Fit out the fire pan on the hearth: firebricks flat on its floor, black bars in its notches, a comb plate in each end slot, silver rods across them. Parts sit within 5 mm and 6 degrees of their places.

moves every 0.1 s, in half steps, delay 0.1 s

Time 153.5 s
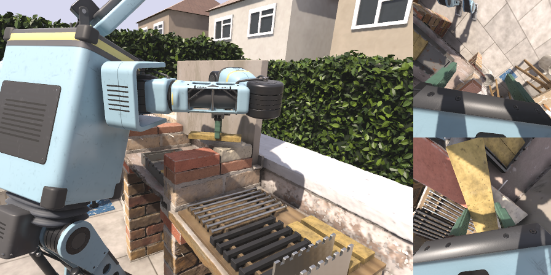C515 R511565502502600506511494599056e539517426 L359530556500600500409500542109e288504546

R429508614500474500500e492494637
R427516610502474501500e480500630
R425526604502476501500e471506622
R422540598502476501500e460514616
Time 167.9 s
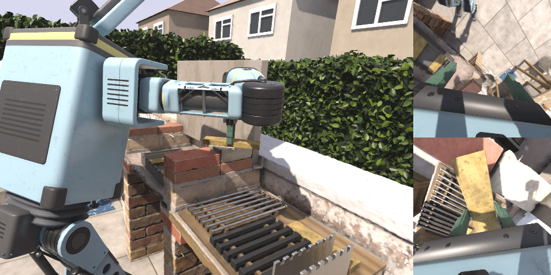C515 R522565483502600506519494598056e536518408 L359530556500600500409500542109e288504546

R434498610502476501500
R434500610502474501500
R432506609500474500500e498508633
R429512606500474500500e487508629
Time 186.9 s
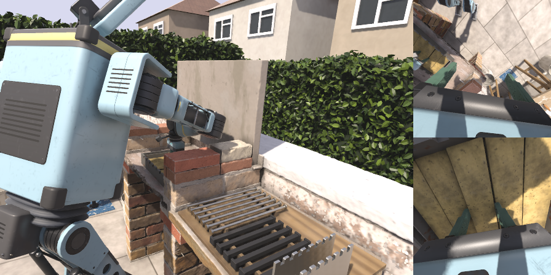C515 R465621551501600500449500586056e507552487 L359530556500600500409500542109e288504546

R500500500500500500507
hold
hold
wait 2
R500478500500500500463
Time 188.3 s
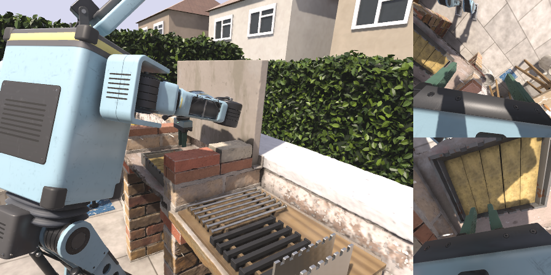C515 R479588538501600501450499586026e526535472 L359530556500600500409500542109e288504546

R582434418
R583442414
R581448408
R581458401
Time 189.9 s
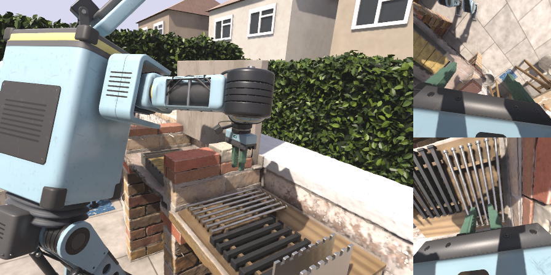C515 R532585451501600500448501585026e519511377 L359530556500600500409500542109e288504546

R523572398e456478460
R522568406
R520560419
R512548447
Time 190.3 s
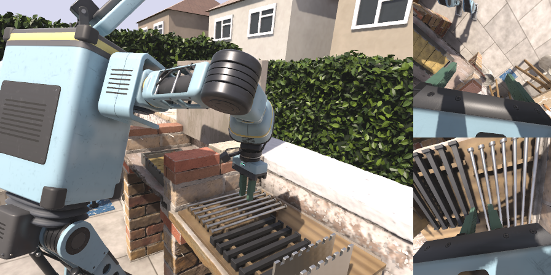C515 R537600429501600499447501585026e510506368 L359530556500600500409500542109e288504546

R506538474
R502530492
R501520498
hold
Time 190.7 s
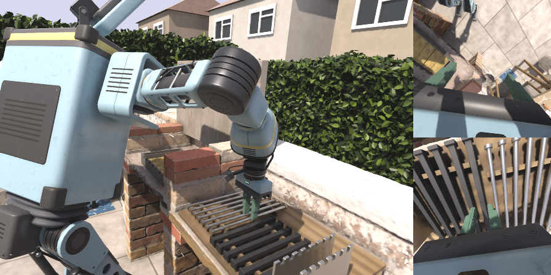C515 R538610421501600499447501585026e510506368 L359530556500600500409500542109e288504546

R499502502
hold
hold
R500500500
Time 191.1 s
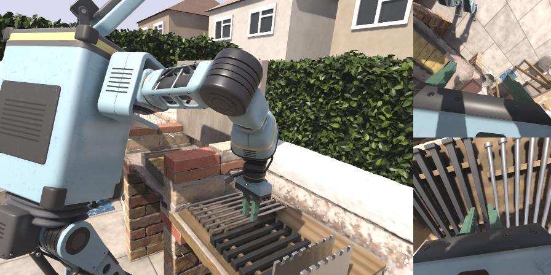C515 R538610421501600499447501585026e510506368 L359530556500600500409500542109e288504546

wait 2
R500512500502502501500
R498522499
R498530499502502501500e510514506
R501530498e511516509
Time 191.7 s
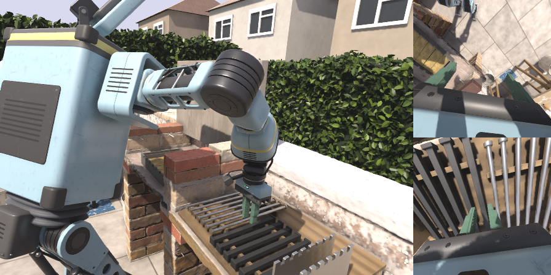C515 R538614421500600500448500585026e512508369 L359530556500600500409500542109e288504546

R502530501e513514510
R500526500
R500518500500500500500
R501514498
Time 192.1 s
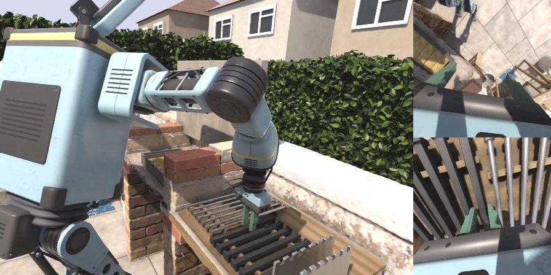C515 R538619421500600500448500586026e514510371 L359530556500600500409500542109e288504546

R500506500
hold
R500500500
hold
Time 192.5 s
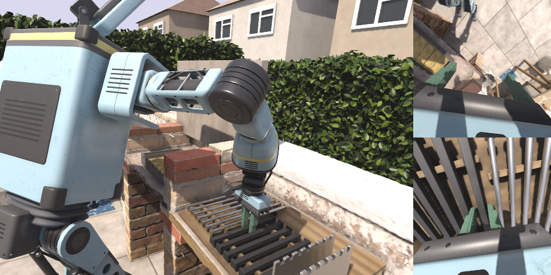C515 R538621421500600500448500586026e515510372 L359530556500600500409500542109e288504546

R500500500500500500474
hold
hold
hold
hold
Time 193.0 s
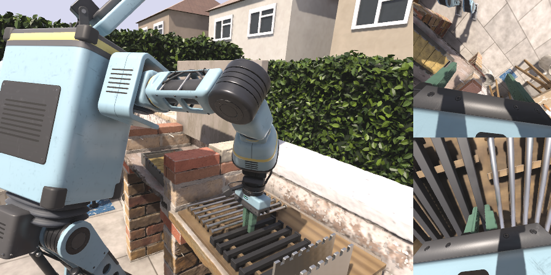C515 R538621421500600500448500586014e515510372 L359530556500600500409500542109e288504546

hold
R500478500
R499454506
R492430530
R486416556e489494491
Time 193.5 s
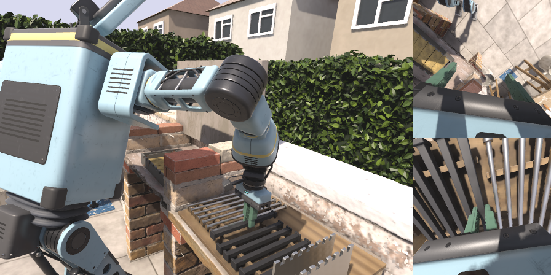C515 R538612423500600500449500586013e512507370 L359530555500600500409500542109e288504546

R482412578e504504505
R481414593e521512519
R478418596500498500500e534518534
R478418596e540522542
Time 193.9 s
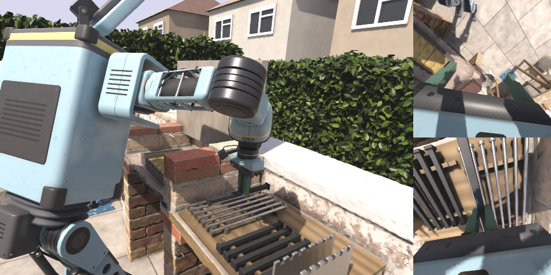C515 R534596440500600500449500586013e513508371 L359530556500600500409500542109e288504546

R478418596e546524552
R477420598500500500500e552526565
R474426600
R469434605
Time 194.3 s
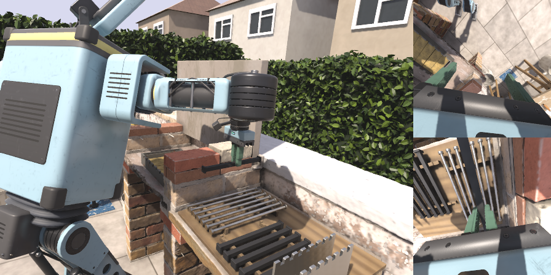C515 R529577464500600500449500586013e526515386 L359530556500600500409500542109e288504546

R461448607
R453460609
R446472612500498500500
R442486612
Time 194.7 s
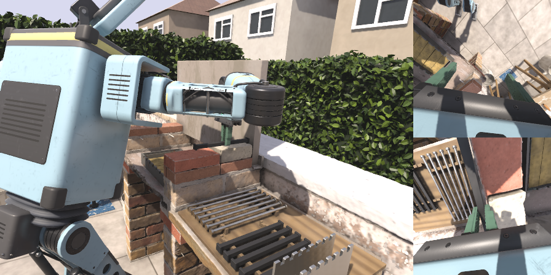C515 R520569485500600500449500586013e535519405 L359530556500600500409500542109e288504546

R438498610e514518635
R432506609500500500500e502514635
R430514605e490516633
R429524602e478520624
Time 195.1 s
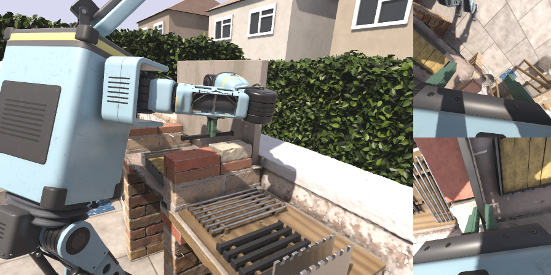C515 R504570511500600499449500586013e538525442 L359530556500600500409500542109e288504546

R426534598e469522616
R426542596e460524611
R426550591e454528603
R424550590e445528598
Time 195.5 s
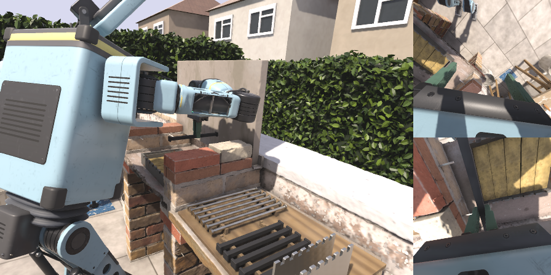C515 R488578532500600500449500586013e529530467 L359530556500600500409500542109e288504546

R424554587e437528593
R425554588e431526587
R427554589e424526583
R425554588e416526581
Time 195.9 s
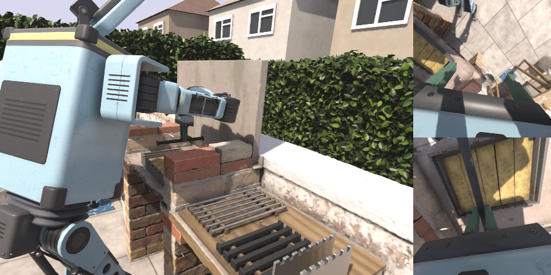C515 R471590551500600499449501586013e514536486 L359530556500600500409500542109e288504546

R424554590e406522575
R427552589503500499500e397518569
R435548580e399514557
R446544565
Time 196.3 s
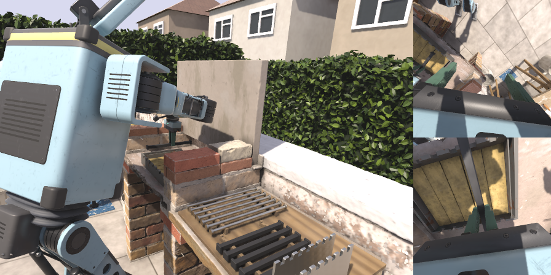C515 R455602569501600500449501586013e492540501 L359530556500600500409500542109e288504546

R466540543502500501500
R485534521
R500528507
R503516502
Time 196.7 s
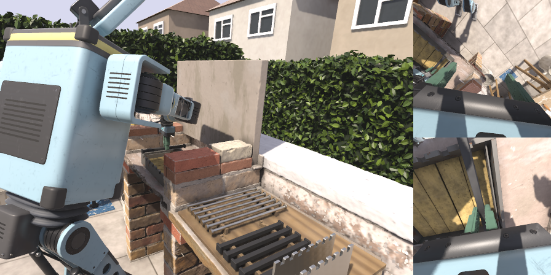C515 R450609575501600500449500586013e482543505 L359530556500600500409500542109e288504546

R503508499
R500502500
hold
hold
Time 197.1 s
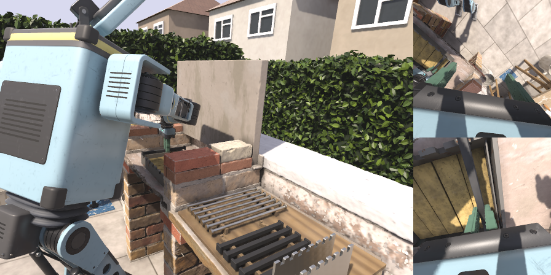C515 R450611575501600500449500586013e481544505 L359530556500600500409500542109e288504546

hold
R500500500
R500504500
R500508500
R500510500
R498510499
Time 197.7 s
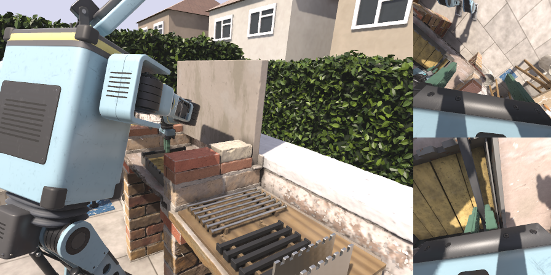C515 R451612575501600500449500586013e481545505 L359530556500600500409500542109e288504546

R498508499
R500508500
R500510500
R500510500
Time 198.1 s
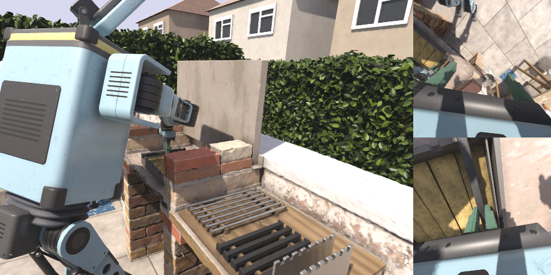C515 R450614575501600500449500586013e480545505 L359530556500600500409500542109e288504546

R500508500
R500504500
hold
hold
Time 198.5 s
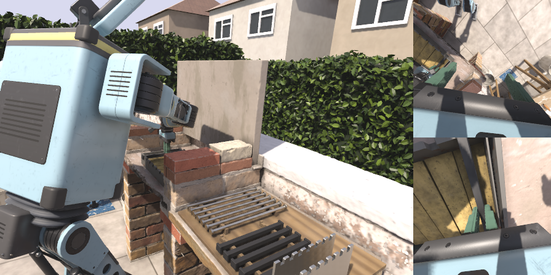C515 R450616575501600500449500586013e479546505 L359530556500600500409500542109e288504546

R500498500
hold
hold
hold
R500500500500500500512
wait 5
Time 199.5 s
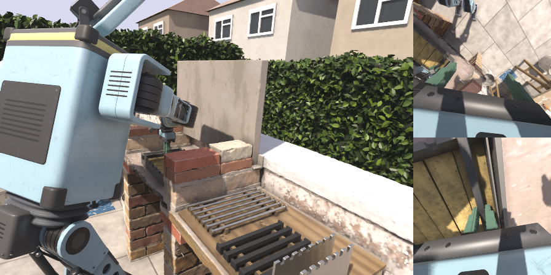C515 R450616575501600500449500586026e479546505 L359530556500600500409500542109e288504546

hold
hold
R500478500
R502454497
R515426483
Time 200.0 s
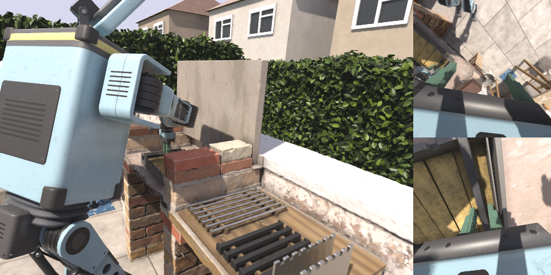C515 R450613575501600500449500586025e481544505 L359530556500600500409500542109e288504546

R528412463
R552418438e597468461
R572438417498500499500e610476442
R581448406e609482429
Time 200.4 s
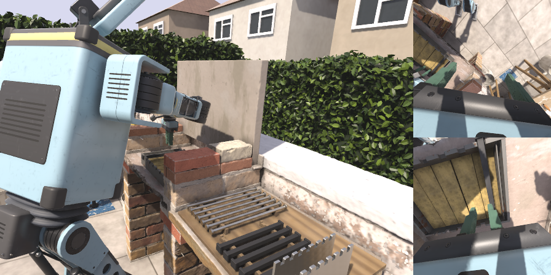C515 R459596566501600501449500586025e501538497 L359530556500600500409500542109e288504546

R580452403e601484422
R582450404e591478416
R582452404e582478411
R581450406e572474408
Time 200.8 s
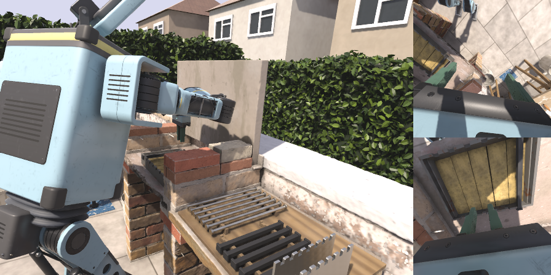C515 R474587548501600501449500586025e517536483 L359530556500600500409500542109e288504546

R580454403497498501500
R579452405
R578456402
R578462398
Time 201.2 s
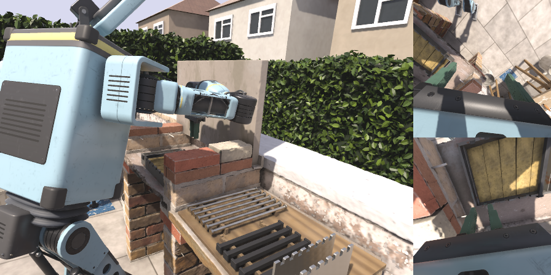C515 R493575525501600501448500586025e534529456 L359530556500600500409500542109e288504546

R578470395
R574480393
R571488391
R567496389
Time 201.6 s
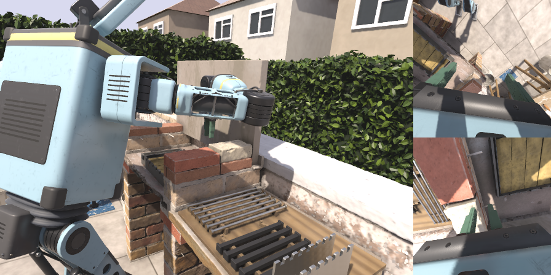C515 R510569503501600501448500586025e538524428 L359530556500600500409500542109e288504546

R565504385
R560512385
R553524385
R546536386e447468376
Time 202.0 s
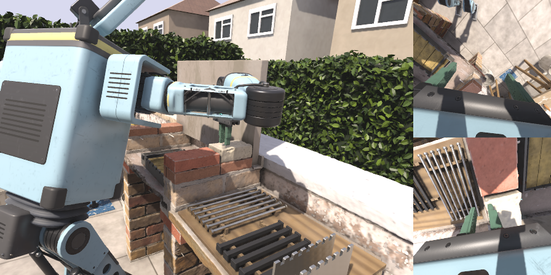C515 R523571478501600500448500586025e532517397 L359530556500600500409500542109e288504546

R541546387e440468393
R535554388499500502500e436466403
R532562389e436466419
R530564393e438468431
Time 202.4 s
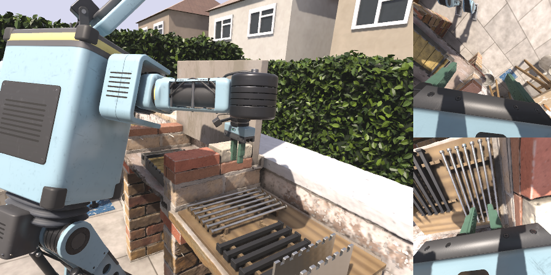C515 R531580456500600499448501585025e522512380 L359530556500600500409500542109e288504546

R528568393e445474447
R528564393e448476454
R528564393e457482466
R527560402e467488474
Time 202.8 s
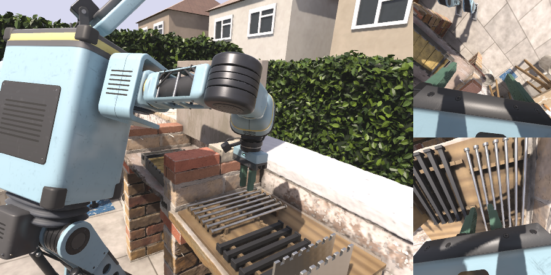C515 R537594432500600499448501585025e510506368 L359530556500600500409500542109e288504546

R522554418501500498500
R514546448
R506538474
R502528492
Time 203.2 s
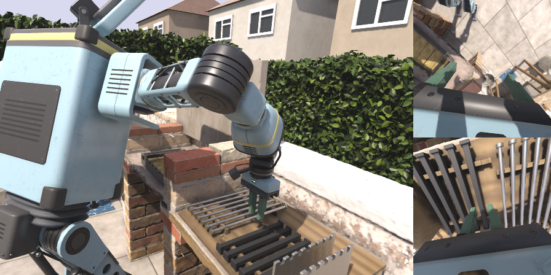C515 R542607414501600499447501585025e506505365 L359530555500600500409500542109e288504546

R501518498
R500508500
R500502500
hold
